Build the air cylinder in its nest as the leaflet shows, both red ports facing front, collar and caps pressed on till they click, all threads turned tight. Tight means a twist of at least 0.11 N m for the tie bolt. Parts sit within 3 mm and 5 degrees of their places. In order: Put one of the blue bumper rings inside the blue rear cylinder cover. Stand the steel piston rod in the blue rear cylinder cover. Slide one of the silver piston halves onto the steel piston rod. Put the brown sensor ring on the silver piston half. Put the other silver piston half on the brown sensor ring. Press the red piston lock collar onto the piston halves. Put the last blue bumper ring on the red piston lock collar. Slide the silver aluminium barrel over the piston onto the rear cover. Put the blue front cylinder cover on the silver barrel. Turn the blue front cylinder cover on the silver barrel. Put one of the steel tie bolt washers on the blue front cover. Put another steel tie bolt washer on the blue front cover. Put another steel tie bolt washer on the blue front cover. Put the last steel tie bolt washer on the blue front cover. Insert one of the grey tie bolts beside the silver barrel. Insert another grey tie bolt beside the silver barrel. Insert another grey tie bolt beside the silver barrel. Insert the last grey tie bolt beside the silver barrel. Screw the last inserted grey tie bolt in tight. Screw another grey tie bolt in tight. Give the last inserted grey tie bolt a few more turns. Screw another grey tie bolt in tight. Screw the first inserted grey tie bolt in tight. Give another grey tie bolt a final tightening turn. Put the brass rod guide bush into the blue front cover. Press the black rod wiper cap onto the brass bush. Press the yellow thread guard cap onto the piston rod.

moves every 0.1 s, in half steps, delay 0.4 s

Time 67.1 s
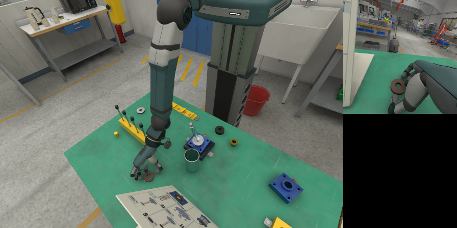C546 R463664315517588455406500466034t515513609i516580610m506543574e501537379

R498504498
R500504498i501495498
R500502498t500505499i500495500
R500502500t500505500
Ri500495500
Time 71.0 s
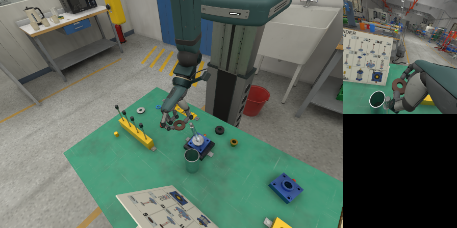C546 R500610338522588458412499453022t517521607i517572608m506545563e512479377

R526514510
R510506502500498498500
R504502500
hold
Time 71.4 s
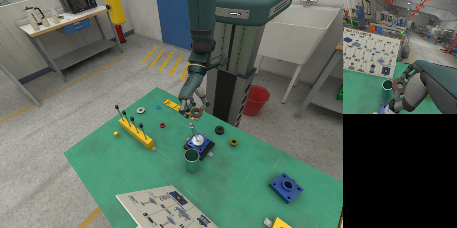C546 R515608346525588460416499446022t517521607i517572608m506545563e519475376

hold
hold
R498510498500500500500
R496520498
R496526498
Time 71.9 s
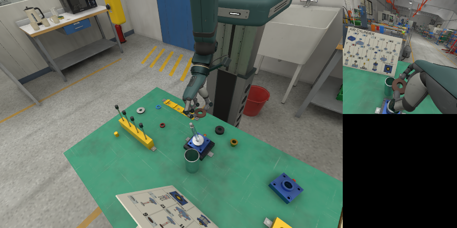C546 R518609347527588460417500445022t517521607i517572608m506545563e520478374

R498526500
R498526500
R500526502
R500528500
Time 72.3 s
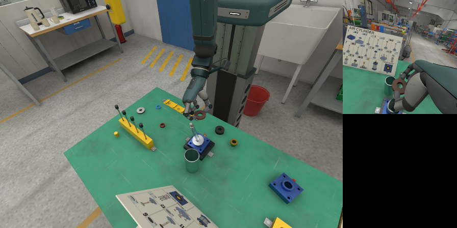C546 R517612347527588460417500445022t517521607i517572608m506545563e520480373

R500532500
R498548500
R498566500
R498578500
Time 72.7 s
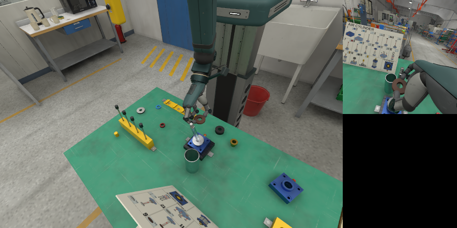C546 R517618347526588460417500445022t517521607i517572608m506545563e519486371

R500582502
R500578502t500502499i500497499m500500501
R498572500m500500502
R498554498m500499503
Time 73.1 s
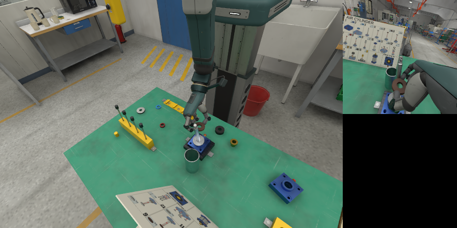C546 R517628346526588460417500445022t517521607i517572608m506545563e517497368

R500534498t500503499
R502520494i500498501
Rt500504499m500500501
Rm500501501
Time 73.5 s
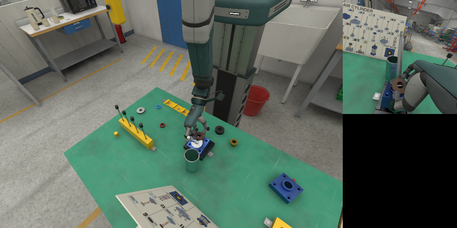C546 R517644347526588460417500445022t517521607i517572607m506545564e517515367

Ri500499502m500501500
R502512490t499506498i500498503
Rt499504499i499501504
R500502498500500500500i499501504m500500501
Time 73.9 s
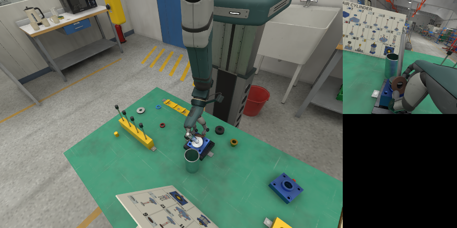C546 R517647348526587459416499445021t518520608i518568604m506544563e516518367

R500502496m500499501
Rt501504499i500499503m500499502
Ri500499502
hold
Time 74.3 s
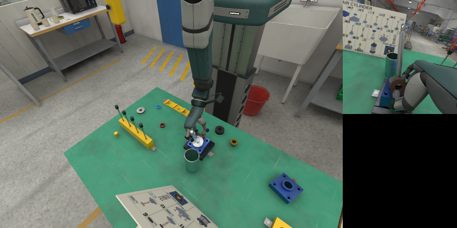C546 R517648348526588459416499445018t517523607i518565603m506545563e516518367

Rt500503499
R500502498500500500500
hold
R498502496
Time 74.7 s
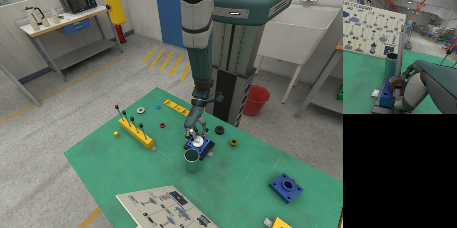C546 R517648348526587459416499445015t517525607i518565605m506544565e516518367

hold
R500500500
hold
Rt500503499i500498501
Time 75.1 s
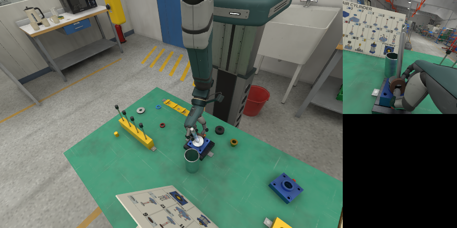C546 R517648349526587459416499446014t517526607i518565605m506544565e516519367

Rt500504499i500498501
Ri500497500m500501499
Rt501503499m500501498
R500500500t501503500i501497500
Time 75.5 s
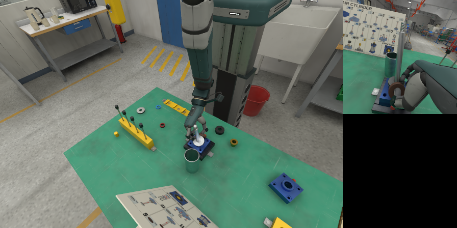C546 R517648349526587459416499446012t517527606i518564606m506544565e516519367

Rt501503500m500500498
Ri500497500
Rt500503499
Rt500503499i500497500
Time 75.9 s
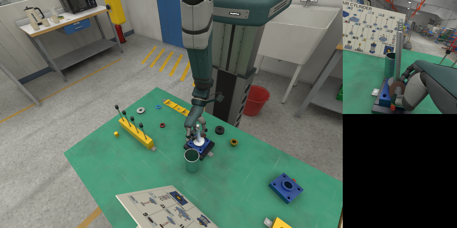C546 R517648349526587459416499446007t517531605i518561606m506545564e516519367

Rt500501500i500500501m500500501
Rt499493504i498508503m500499505
Rt498484505i497518504m500499509
Rt497482504i497521503m500501508
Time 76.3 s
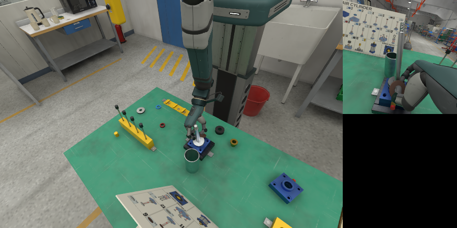C546 R517648349526587459416499446004t518533605i518559606m506545563e516519367

Rt499487502i497520503m500500506
Rt500493499m500500504
Rt500497499i500502500
Rt500499499
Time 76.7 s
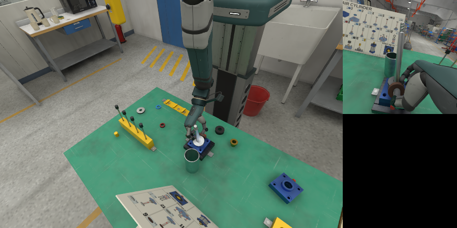C546 R517648349526587459416499446017t516523610i517567609m506544569e516519367

hold
hold
R492490504500502500500
R484478510500506500500
